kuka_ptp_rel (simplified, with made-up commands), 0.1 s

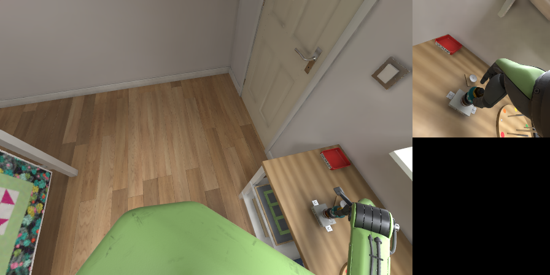R joints -6 29 111 -79 53, 434 -357 132, 0 0 -100, 74 -68 0, 27, tips 15 18 125, 15 76 125, 7 44 74, -10 40 66. Torso joints 870. Base. Camera 108 34 789, 44 26 -86, 51 -86 0

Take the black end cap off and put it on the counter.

PTP_REL {A1 -0.53, A2 0.07, A3 1.03, A4 -0.42, A5 0.07}
GRIP(26.3)
SET_thumb({thumb_x 0.1, thumb_y 2.5, thumb_z 0.0})
SET_index({index_x 0.0, index_y -2.5, index_z 0.0})
